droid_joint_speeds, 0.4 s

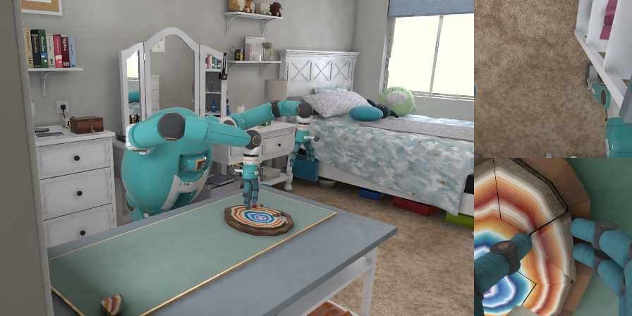R joints 134 46 -95 96 -78 79 140, 519 -43 47, 7 -8 -99, -44 89 -10, 31, tips 0 -26 146, 12 21 146, -12 23 147. L joints 58 106 -16 112 -73 95 -57, 428 406 110, 0 0 -100, 0 -100 0, 126, tips 0 75 145, 12 -74 147, -12 -74 147. Torso joints 344. Base. Camera 1456 -1085 575, -67 70 -25, 71 70 2

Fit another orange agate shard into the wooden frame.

[0.00, -0.01, -0.01, -0.01, 0.00, 0.02, -0.01, 0.87, 0.000, 0.000, 0.000, 0.000, 0.000, 0.000, 0.000, 0.000, 0.000, 0.00, 0.00, 0.00, 0.00, 0.00, 0.00, 0.00, 0.00, 0.000, 0.000, 0.000, 0.000, 0.000, 0.000, 0.000, 0.000, 0.000, 0.000, 0.000, 0.000, 0.000]
